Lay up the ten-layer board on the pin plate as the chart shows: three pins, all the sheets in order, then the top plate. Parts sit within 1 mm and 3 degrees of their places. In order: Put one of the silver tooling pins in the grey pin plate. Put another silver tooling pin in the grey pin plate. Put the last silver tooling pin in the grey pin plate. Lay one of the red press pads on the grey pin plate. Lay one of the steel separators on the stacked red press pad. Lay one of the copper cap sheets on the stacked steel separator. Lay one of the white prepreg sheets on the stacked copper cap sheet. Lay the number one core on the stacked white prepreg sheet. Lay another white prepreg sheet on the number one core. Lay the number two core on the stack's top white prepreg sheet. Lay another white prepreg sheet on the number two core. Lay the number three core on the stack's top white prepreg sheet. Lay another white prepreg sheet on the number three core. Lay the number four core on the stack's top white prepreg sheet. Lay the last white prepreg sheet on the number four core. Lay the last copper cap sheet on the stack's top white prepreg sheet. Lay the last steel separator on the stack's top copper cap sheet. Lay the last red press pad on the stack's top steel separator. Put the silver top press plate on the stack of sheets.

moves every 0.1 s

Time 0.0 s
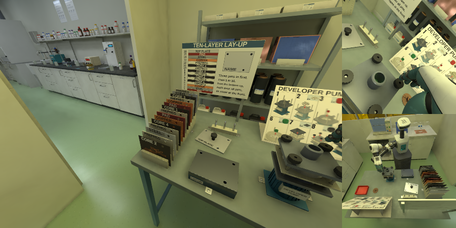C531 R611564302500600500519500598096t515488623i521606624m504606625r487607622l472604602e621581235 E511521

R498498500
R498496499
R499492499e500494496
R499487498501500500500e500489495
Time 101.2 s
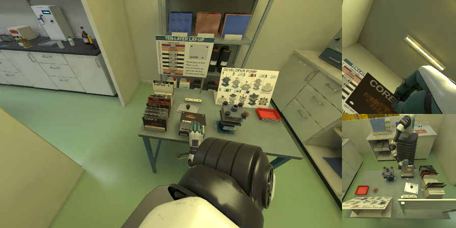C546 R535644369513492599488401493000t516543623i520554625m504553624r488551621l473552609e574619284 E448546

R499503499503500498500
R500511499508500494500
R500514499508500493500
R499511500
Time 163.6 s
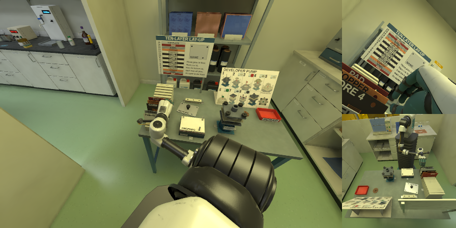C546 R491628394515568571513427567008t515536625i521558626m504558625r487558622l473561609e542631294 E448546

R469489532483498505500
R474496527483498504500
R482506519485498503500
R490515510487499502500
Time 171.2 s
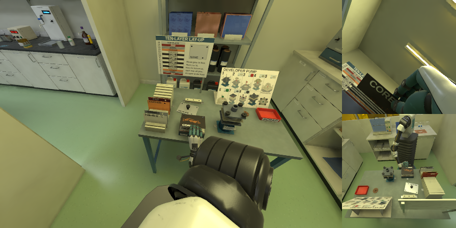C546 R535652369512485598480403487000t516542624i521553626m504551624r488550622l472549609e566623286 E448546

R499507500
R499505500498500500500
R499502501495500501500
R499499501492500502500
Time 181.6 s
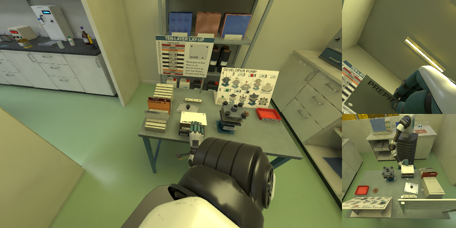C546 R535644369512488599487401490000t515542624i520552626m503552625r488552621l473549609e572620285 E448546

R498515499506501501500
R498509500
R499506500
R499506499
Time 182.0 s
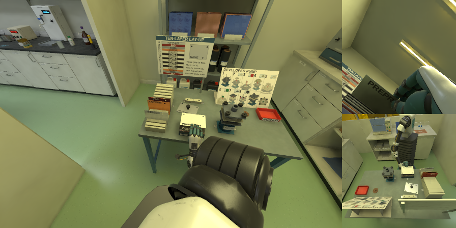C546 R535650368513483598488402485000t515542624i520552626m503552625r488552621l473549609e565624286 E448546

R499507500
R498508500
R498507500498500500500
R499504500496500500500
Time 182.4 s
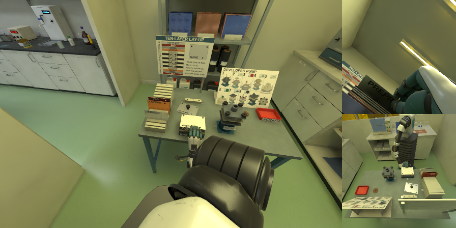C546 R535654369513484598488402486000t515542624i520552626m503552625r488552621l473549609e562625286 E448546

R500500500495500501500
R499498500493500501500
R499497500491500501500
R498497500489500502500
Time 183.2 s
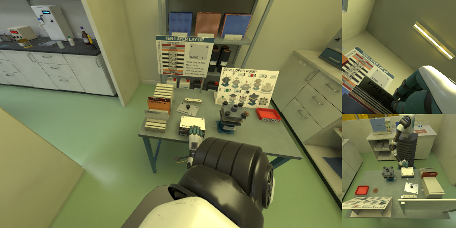C546 R535655369513508599492401509000t515542624i520552626m503552624r488552621l473549609e572621280 E448546

hold
Rt504535480r499500500
hold
hold
Rt503535480i499477488m501492496r501496498
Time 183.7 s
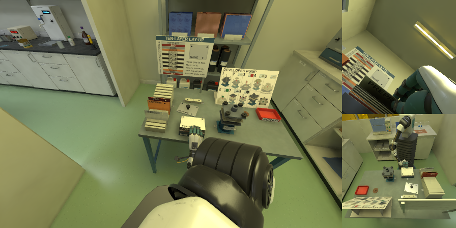C546 R535655369513508599492401510000t515542624i520552626m503552624r487552621l473549609e572621280 E448546

R498499501
hold
Rr500498499
hold
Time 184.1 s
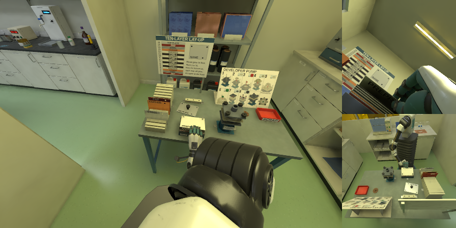C546 R535655369513508599492401510000t515542624i520552626m503552624r488551620l473549609e572621281 E448546

hold
Rt501519492i500488495m501496498r500499500
Rt501500500i500499500m500499500r501500500
Rt500498500i499502500m500502500r500502500l500502500
Rt500497499i499504500m499505500r500505500l500505500
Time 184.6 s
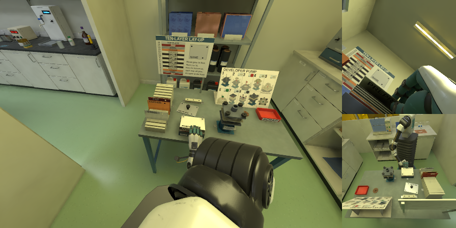C546 R535655369514508599492401510000t515539624i520554626m503553624r488552620l473550609e572621280 E448546

Rt500496499i500506499m500506500r500505500l500509500
Rr500504501l500507500
Rt499495501i501502500m501502501r500503501l500506500
hold
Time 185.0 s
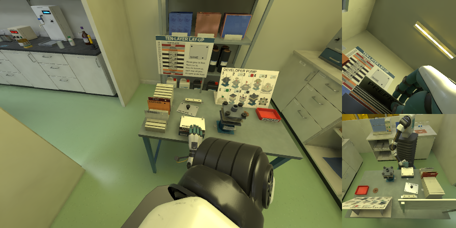C546 R535654369514508599492401510006t515538623i521559625m503558625r488557621l473559609e572621281 E448546

R497499488t499495502
R494499468t500494502
R489492464498501501500
R485479477494503502500t501500500
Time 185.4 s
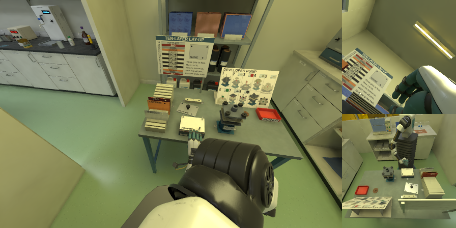C546 R532652358515511598493401513011t515533625i521558625m504558625r488558621l473560609e573620273 E448546

R478472498490504503500t500502500
R470472518488504504500t500503500
R465474530487504505500
R464476535487503505500
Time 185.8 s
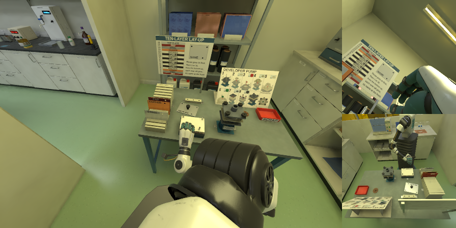C546 R520642366519531593501405531008t515535625i521558625m504558625r488558621l473560609e573621273 E448546

R464477537487503504500
R466478537487502504500
R466479538487501504500
R466479539487501504500
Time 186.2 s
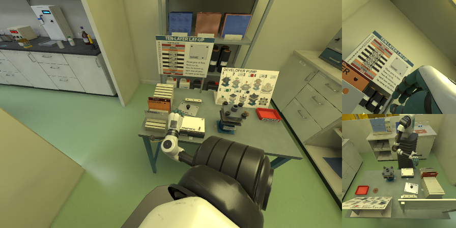C546 R506634382519549585508413549008t515536625i521558625m504558625r488558621l473560609e562626283 E448546

R466480539486501505500
R467481539486500505500
R467481539485499504500
R467481540484499504500
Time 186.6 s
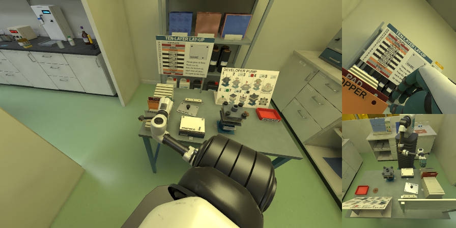C546 R492627398515568572513427567008t515536625i521558625m504558625r488558621l473560609e545629296 E448546

R469485537483499505500
R472491534483499504500
R478500527484498503500
R485510518485498503500
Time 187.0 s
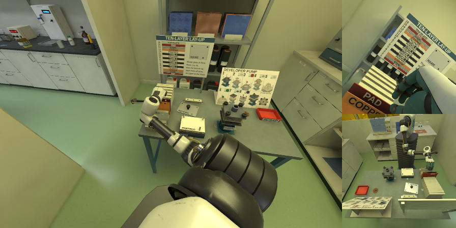C546 R481626411509584554514446583008t515536625i521558625m504558625r488558621l473560609e527626309 E448546

R493516509489499502500
R498516502495500501500
R500513499
R501510498
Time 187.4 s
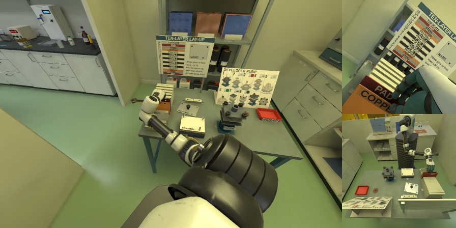C546 R479633412508588547515452587008t515536625i521558625m504558625r488558621l473560609e524625311 E448546

R501508498
R500506499
R499504499
R500503499
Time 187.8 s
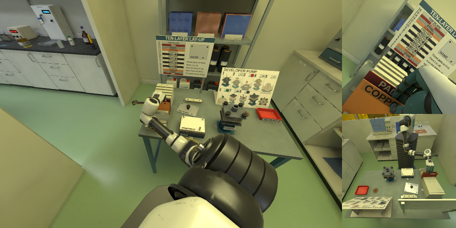C546 R479636412508588547515452586008t515536625i521558625m504558625r488558621l473560609e524625310 E448546

hold
R500500499
hold
hold
R500498499
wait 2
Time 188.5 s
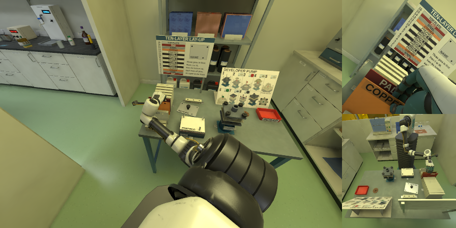C546 R480637413508588547515452586008t515536625i521558625m504558625r488558621l473560609e524625310 E448546

R501498498
Rm501501500
R501498498
hold
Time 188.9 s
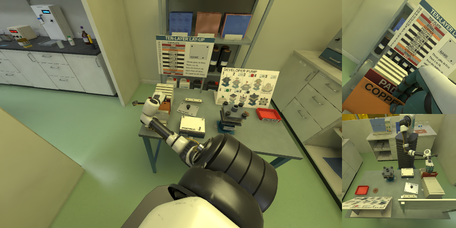C546 R480637412508588547515452586008t515536625i521558625m505558625r488558621l473560609e525626309 E448546

hold
Rt500507499i500495500m499495500r500495500l500495500
hold
Ri500494500m500495500r500495500l500495500
Rt500503499i500498499m500500499r500499499l500495500
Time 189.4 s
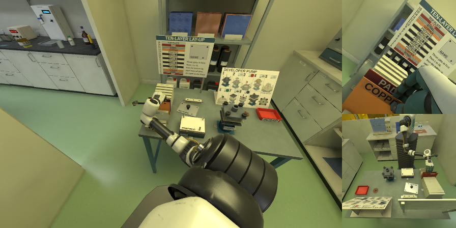C546 R480637412508588547515452586001t515539625i521554626m504554626r487555622l473555609e525626310 E448546

Rt502517494i499492497m500497498r500497499
Rt504531485i498486493m500493496r501495498l500497500
R500497499t505538478i498481490m501490495r501494497
R500492499498500500500t505536479r501493497
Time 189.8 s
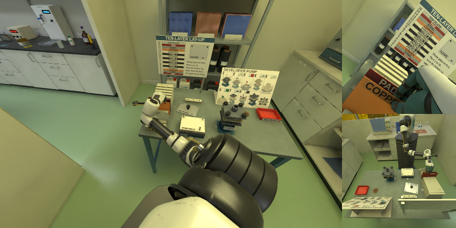C546 R480637412508588547515452587000t515542624i520553625m504554625r488556622l472551609e525626309 E448546

R500487500495500500500i499480490m501490495
R500483501492499500500t505534481
R500481501491498501500
R500478500491496501500r501493497
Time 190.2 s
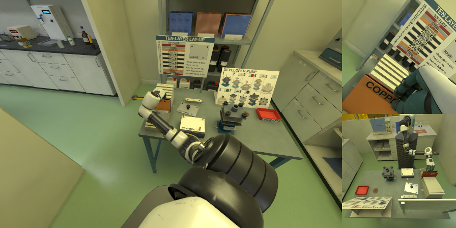C546 R480631412506593537513462592000t515543623i522553625m504554625r488555622l473551609e524623314 E448546

R499476498493495500500
R500474492499495498500
R501474486506496497500
R503479482512497497500
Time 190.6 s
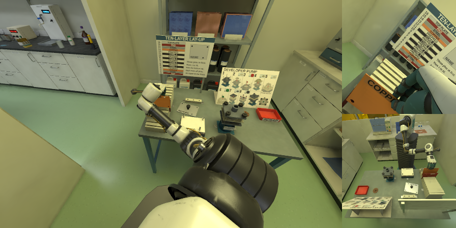C546 R480621410506593536506464593000t516542624i522553625m504552624r488552621l473551609e527620317 E448546

R504486481516498497500r500498499
R506490480518499497500
R507492481518499497500
R510492480519499496500
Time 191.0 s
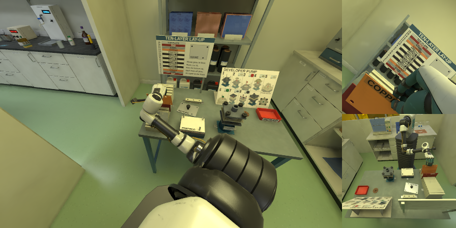C546 R483616403509581558502442581000t516542624i522553625m504552624r488552621l473551609e534626308 E448546

R514491480519499496500
R519492479518499496500
R523492478518499496500
R527494476518500497500
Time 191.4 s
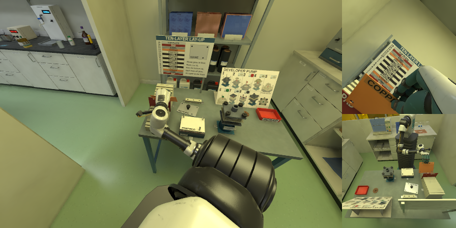C546 R491613395512561578496422562000t516542624i522553625m504552624r488552621l473551609e550626300 E448546

R529496475518502497500
R532500476517504497500
R533506479517505497500
R533512482518505497500
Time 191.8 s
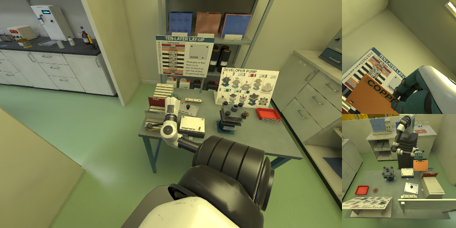C546 R504612385518539590495409540000t516542624i522553625m504552624r488552621l473551609e568619296 E448546

R532516484518505497500
R533522483518503497500
R533528482518500497500t503534480i497479489m501493496
R533533480517497496500
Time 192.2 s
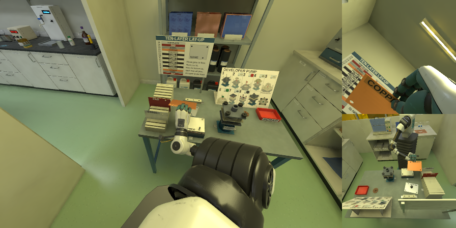C546 R519621378521513597492401515000t516542624i522553625m504552624r488552621l473551609e576615291 E448546

R533536479515496496500
R530535482511495496500
R526532485508495496500
R519526491505497498500
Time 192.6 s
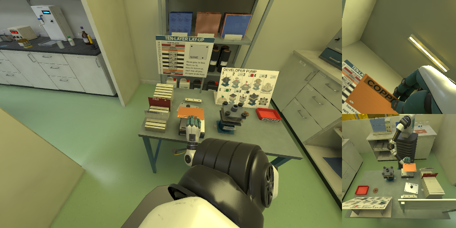C546 R531635370513494599485401496000t516543623i522553625m505553624r488552621l473551609e578615286 E448546

R512521495503499499500
R505511498
hold
hold
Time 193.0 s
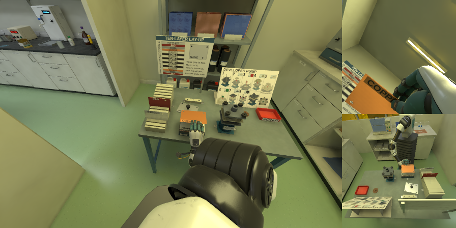C546 R535641369512491599485401493000t516543623i522553625m505553624r488552621l473551609e576617285 E448546

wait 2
R499499500
R498499501
hold
R498499500
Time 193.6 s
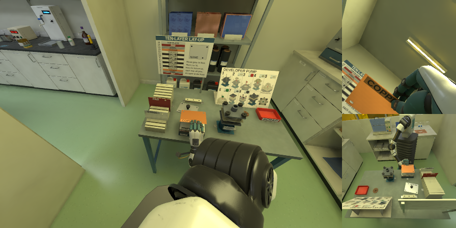C546 R535641369512491599485401493000t516543623i522553625m505553624r488552621l473551609e576617285 E448546

hold
hold
R500511499502500501500
R501522498504501503500
R500519498
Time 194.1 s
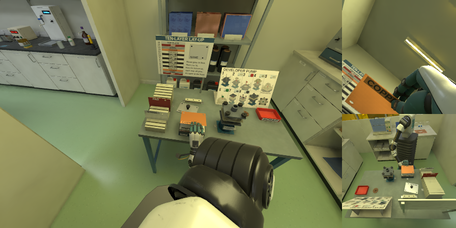C546 R535646369513489598487401490000t516543623i522553625m505553624r488552621l473551609e571621284 E448546

R498510500
R499507500500500500500
R499506500
R499507500
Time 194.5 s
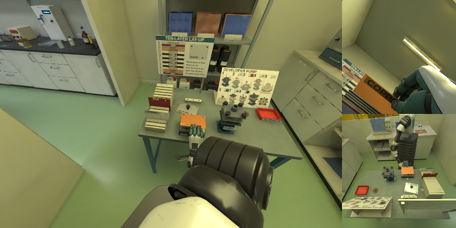C546 R536651369513488598488401490000t516543623i522553625m505553624r488552621l473551609e567623284 E448546

R499508500500499500500
R499506500498499500500
R499503500497500500500i497478488m500493497
R499500500495500501500
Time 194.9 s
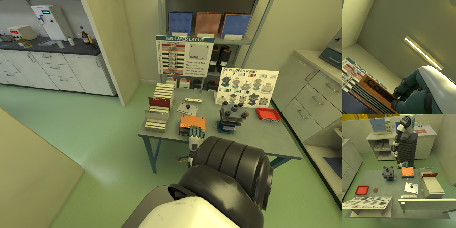C546 R536654369513490599488401492000t516542623i522553625m505553624r488552621l473551609e566624284 E448546

R499499500493500501500
R499497500489500502500
R499497500487500502500
R498497499491500501500
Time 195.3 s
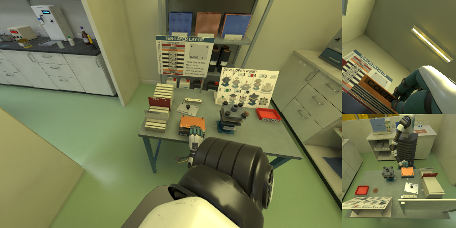C546 R536654369513506599491401507000t516542623i522553625m505552624r488552621l473551609e572621281 E448546

hold
hold
R499499500
hold
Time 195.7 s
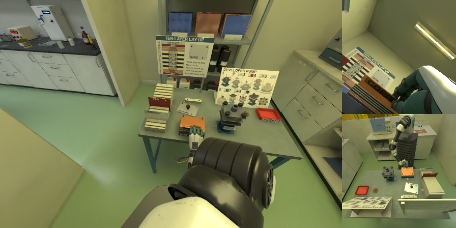C546 R536654369513509599491401510000t516542624i522553625m505552624r488552620l473551609e573620280 E448546

hold
Rt501528486i498482492m500495498r500499500
Rt500511496i499493497m500498499
Rt500499500i501501500m500501500r500501500l500501500
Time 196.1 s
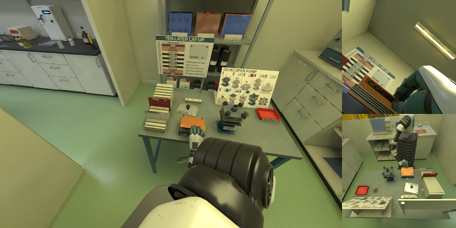C546 R536654369513508599491401510000t515541624i520554625m505553624r488552621l473551609e573620280 E448546

Rt501497500i502503500m500503500r500503500l500503500
Ri501503500l500504500
hold
R498498498
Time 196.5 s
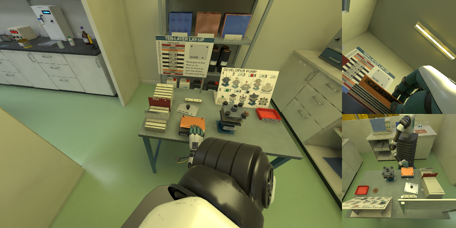C546 R536654369513508599491401510003t516539624i522557625m505556624r488555621l473555609e573620280 E448546

R495499481
R491498463
R487487466496502502500
R482475482492504503500t500499500m500501500r500502500l500505500
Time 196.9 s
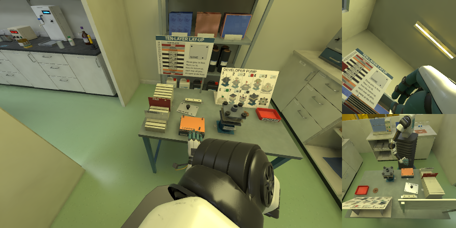C546 R532651357515513598493401514003t516539624i522557625m505556624r488555621l472555609e575620272 E448546

R471471502488505504500t500498500i499501500r500503500
R461473517485505505500m500502500
R457475526484504506500t499498501m500501501r500502501
R456477530484503505500
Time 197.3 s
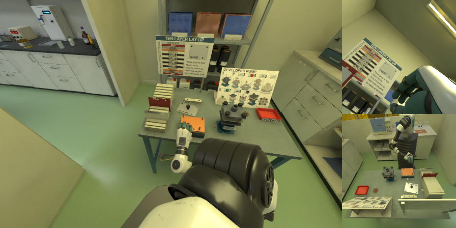C546 R516641364520536591502407536007t515536624i521558625m505558625r488558621l472560609e572622271 E448546

R457479531484502505500
R458479531484502506500m499500500
R458480532484501506500
R458481532484500505500
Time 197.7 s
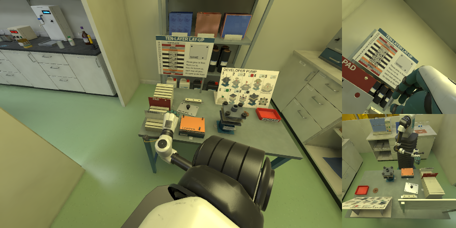C546 R499633378518558580511418557007t515536625i521558625m504557625r488559622l472560609e555630278 E448546

R458483532483499505500
R458485531482499505500
R462490528482499505500
R466495524482498505500
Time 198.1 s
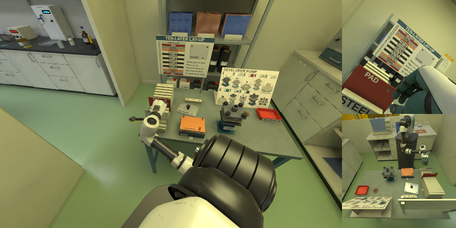C546 R482629390511578562515437576007t515536625i521558625m504558625r488559622l472560609e533633290 E448546

R476506517483498503500
R486516510485499502500
R494518504491499501500
R498515500
